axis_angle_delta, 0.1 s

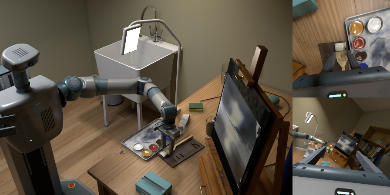R 459 -235 597, 42 91 -7, 87 -38 33, 128. L 549 472 36, 0 0 -100, -99 15 0, 46. Base. Camera 1231 -493 1147, -55 63 -54, 76 65 -1

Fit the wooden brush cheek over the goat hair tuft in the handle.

right position: 0.0 0.0 0.0
left position: 1.2 0.0 0.0; rotation: -0.01 0.03 1.00 2.7; gripper: 3.9
base: 0.0 0.0 0.0
